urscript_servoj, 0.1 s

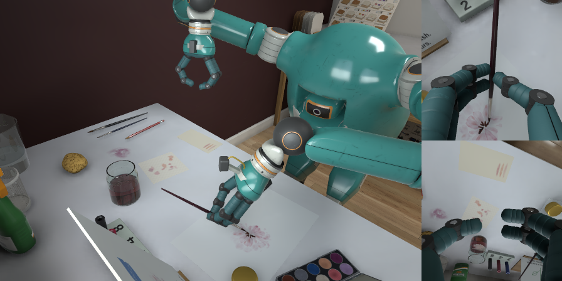R joints 126 85 -63 116 109 -98 -51, 464 -223 211, 12 5 -99, -42 91 0, 22, tips 0 -20 130, 12 19 130, -12 19 131. L joints 105 59 -64 97 -109 61 -62, 655 66 65, 47 -36 -81, -61 -79 -1, 1, tips 0 10 145, 12 -9 146, -12 -9 146. Torso joints 313. Base. Camera 966 380 536, -57 -62 -54, -74 67 1
servoj([2.2023, 1.4870, -1.1032, 2.0295, 1.9067, -1.7151, -0.8919]) # right
rq_move(210) # right
set_thumb([0.000, -0.020, 0.130]) # right
set_index([0.012, 0.019, 0.130]) # right
set_middle([-0.012, 0.019, 0.131]) # right
servoj([1.8293, 1.0256, -1.1238, 1.7009, -1.9107, 1.0591, -1.0833]) # left
rq_move(252) # left
set_thumb([0.000, 0.010, 0.145]) # left
set_index([0.012, -0.009, 0.146]) # left
set_middle([-0.012, -0.009, 0.146]) # left
set_torso([0.313])
set_base([0.000, 0.000, 0.0000])

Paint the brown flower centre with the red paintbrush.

servoj([2.2018, 1.4876, -1.1031, 2.0294, 1.9064, -1.7143, -0.8927]) # right
servoj([1.8189, 1.0545, -1.1170, 1.7263, -1.9034, 1.0563, -1.0864]) # left
rq_move(255) # left
set_thumb([0.000, -0.004, 0.139]) # left
set_index([0.012, 0.003, 0.141]) # left
set_middle([-0.012, 0.002, 0.141]) # left
set_base([0.000, 0.000, -0.0001])
